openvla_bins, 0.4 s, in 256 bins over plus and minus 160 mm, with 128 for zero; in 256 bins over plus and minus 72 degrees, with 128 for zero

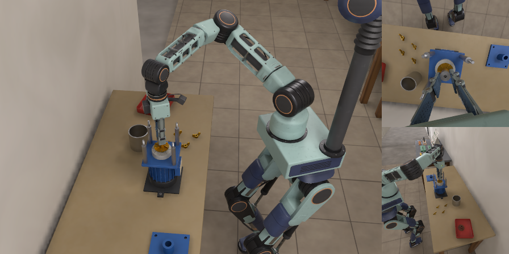R -109 34 1431, 1 74 67, 28 64 -71, 27. Base. Camera 1212, 0 -75 -66

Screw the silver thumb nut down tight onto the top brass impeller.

128 129 128 129 187 182 22 128 128 128
